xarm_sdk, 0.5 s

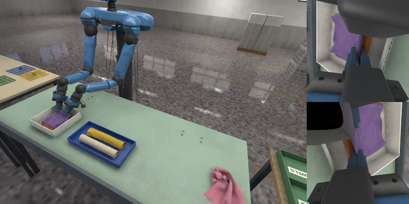R 666 -78 47, 57 17 -80, 81 -1 58, 5. L 664 1 47, 58 -28 -77, -80 0 -60, 12. Base. Camera 1185 913 824, -75 -31 -58, -43 90 8
right.set_servo_cartesian([666.3, -77.7, 47.2, 144.0, -8.5, 95.4])
right.set_gripper_position(43)
left.set_servo_cartesian([664.1, 1.4, 46.7, -142.0, -12.6, -99.9])
left.set_gripper_position(113)
base.move(0.0, 0.0, 0.0)

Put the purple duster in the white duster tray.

right.set_servo_cartesian([667.5, -77.7, 50.4, 143.9, -8.5, 95.4])
right.set_gripper_position(223)
left.set_servo_cartesian([665.7, 1.4, 50.3, -141.8, -12.5, -100.0])
left.set_gripper_position(222)
base.move(0.0, 0.2, 0.0)
